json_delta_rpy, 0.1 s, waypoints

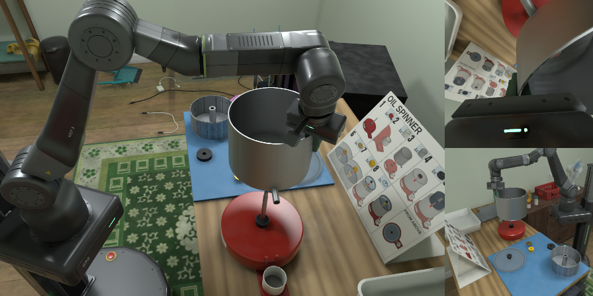R 675 232 1161, 9 30 -95, -96 29 0, 5. Base. Camera 649 -356 1688, -22 68 -70, 95 31 -1

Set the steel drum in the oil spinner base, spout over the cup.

{"arm": {"position": {"x": 14.9, "y": -62.4, "z": 8.7}, "rotation": {"roll": 0.5, "pitch": 0.5, "yaw": 6.1}, "grip": 0.00}, "base": {"forward": 0.3, "left": 0.1, "turn_left": 0.0}}
